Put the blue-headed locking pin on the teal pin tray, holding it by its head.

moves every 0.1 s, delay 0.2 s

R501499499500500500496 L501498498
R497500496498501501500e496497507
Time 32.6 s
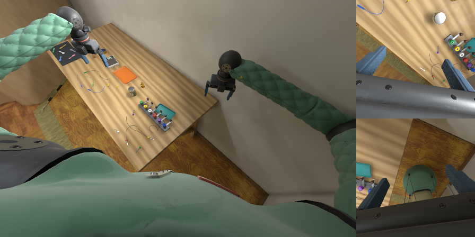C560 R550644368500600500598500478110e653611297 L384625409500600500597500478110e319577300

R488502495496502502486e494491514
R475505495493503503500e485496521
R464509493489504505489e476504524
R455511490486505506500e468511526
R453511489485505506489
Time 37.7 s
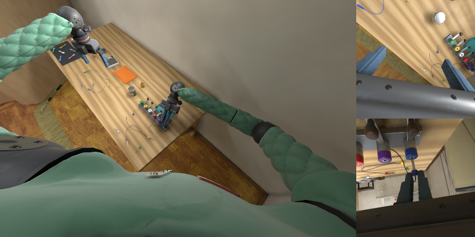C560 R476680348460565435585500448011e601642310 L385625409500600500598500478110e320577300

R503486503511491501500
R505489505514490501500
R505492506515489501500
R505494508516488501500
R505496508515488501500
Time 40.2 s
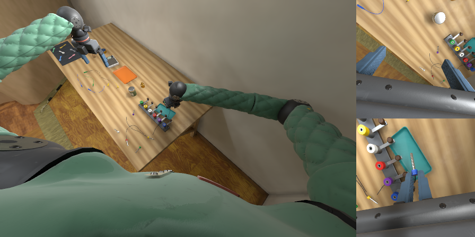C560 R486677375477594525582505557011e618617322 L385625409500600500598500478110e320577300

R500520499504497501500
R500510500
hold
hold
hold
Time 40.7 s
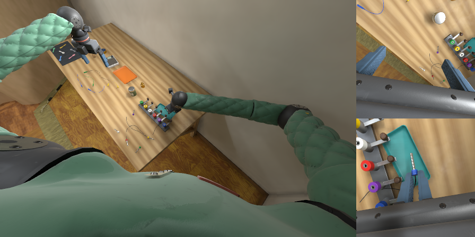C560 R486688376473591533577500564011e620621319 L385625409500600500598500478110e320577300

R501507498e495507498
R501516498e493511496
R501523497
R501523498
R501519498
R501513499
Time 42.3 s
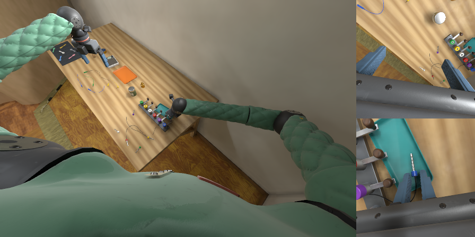C560 R486700375473591533577500563019e618626316 L385625409500600500598500478110e320577300

R501484499
R500474499
R501468499500500500508
R501461498e502487509
R503459496500500500515
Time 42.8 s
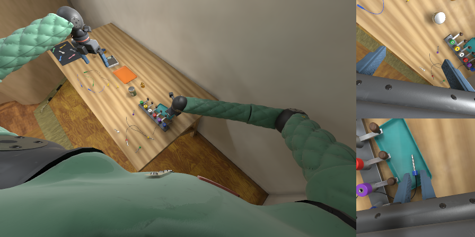C560 R486694375473591533577500563019e619624317 L385625409500600500598500478110e320577300

R503461495
R504465495500500500505
R504474495
R503482497
R501490498
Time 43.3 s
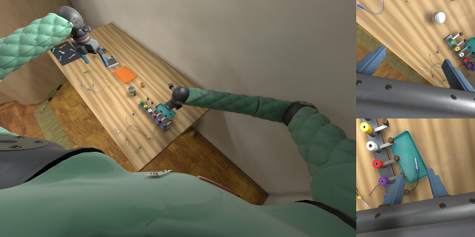C560 R487675374473591533577500563045e623616320 L385625409500600500598500478110e320577300

hold
hold
R501498499
hold
hold
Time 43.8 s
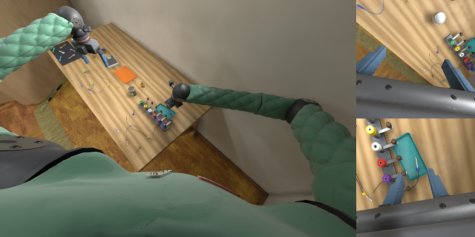C560 R487671373473591533577500563045e624614321 L385625409500600500598500478110e320577300

hold
hold
hold
hold
hold
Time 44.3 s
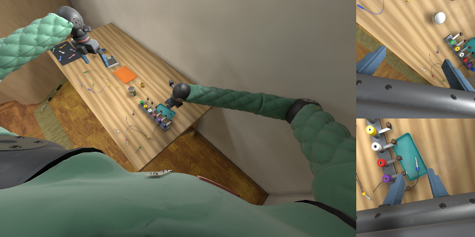C560 R488670373473591533577500563045e624614321 L385625409500600500598500478110e320577300

hold
hold
hold
hold
hold
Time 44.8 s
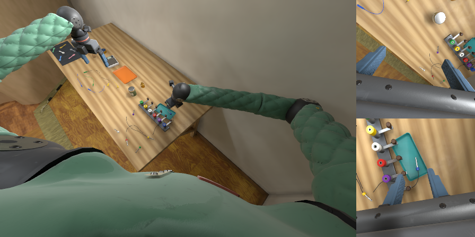C560 R488670373473591533577500563045e624614321 L385625409500600500598500478110e320577300

done
